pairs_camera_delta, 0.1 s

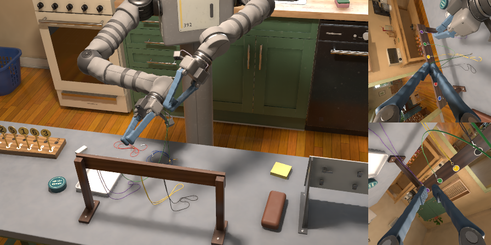R -184 56 1499, -44 73 -53, 66 -14 -74, 13. L -47 -51 1428, -58 82 -6, 53 43 73, 0. Camera 1965, -5 -80 -60

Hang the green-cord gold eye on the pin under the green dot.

R: position x=+19 y=-20 z=+27 rotation rx=-6.2 ry=+18.7 rz=-21.0 | L: position x=+0 y=+0 z=+0 rotation rx=+0.0 ry=+0.0 rz=-0.1
